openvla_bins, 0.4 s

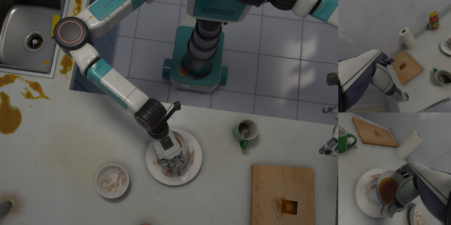R 10 119 1002, -1 15 99, 49 86 -13, 93, tips 15 -13 120, 22 109 116, 5 109 122, -12 107 118, -29 99 100. L 426 50 783, -1 16 99, 13 -98 16, 93, tips 15 10 122, 21 -103 119, 4 -105 123, -13 -106 119, -28 -102 98. Camera 1157, 1 -16 -99

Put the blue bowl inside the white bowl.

196 140 120 129 121 79 251 129 128 128 128 128 128 127 128 128 128 128 128 128 128 128 128 128 128 128 128 128 255 128 128 128 128 128 128 128 128 128 128 128 128 128 128 128
